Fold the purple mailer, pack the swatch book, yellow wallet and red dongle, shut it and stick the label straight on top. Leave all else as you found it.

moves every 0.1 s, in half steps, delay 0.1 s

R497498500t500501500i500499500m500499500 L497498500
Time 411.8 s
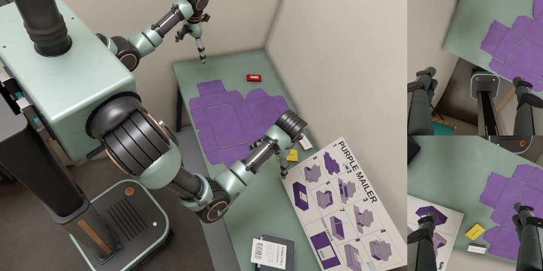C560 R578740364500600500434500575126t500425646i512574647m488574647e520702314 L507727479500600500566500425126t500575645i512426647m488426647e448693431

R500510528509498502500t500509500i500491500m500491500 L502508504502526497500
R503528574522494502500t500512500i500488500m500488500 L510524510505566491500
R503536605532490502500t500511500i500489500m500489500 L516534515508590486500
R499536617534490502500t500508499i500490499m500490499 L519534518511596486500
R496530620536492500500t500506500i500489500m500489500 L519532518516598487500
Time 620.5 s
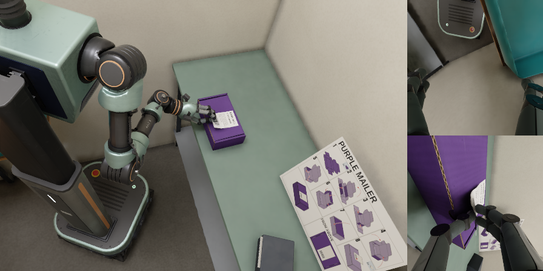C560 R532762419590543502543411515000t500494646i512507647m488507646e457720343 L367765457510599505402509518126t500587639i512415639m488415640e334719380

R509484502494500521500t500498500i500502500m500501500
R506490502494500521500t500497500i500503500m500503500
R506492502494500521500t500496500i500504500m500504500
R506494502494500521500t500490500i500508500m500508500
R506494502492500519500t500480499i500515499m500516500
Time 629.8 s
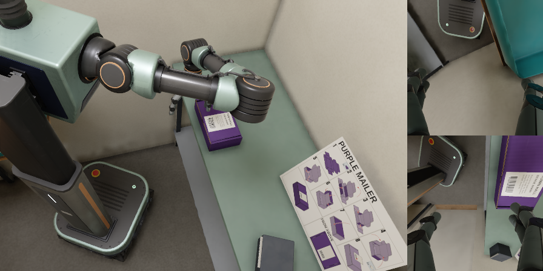C560 R508733410500596473595509530119t500431646i512568647m488568647e541647360 L367765457509599505402508518126t500587639i512415639m488415640e335719380

hold
hold
hold
hold
hold
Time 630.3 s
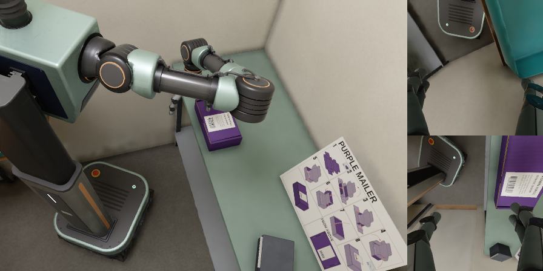C560 R508733410500596473595509530119t500431646i512568647m488568647e541647360 L367765457509599505402508518126t500587639i512414639m488415640e335719380

hold
hold
hold
hold
hold
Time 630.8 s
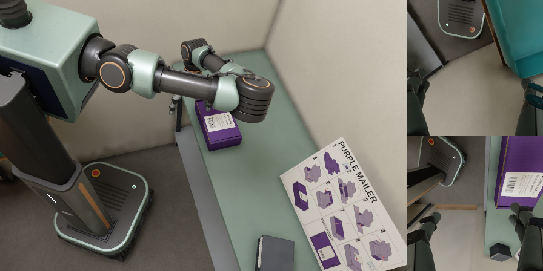C560 R508733410500596473595509530119t500431646i512568647m488568647e541647360 L367765457509599505402508518126t500587639i512414639m488415640e335719380

done
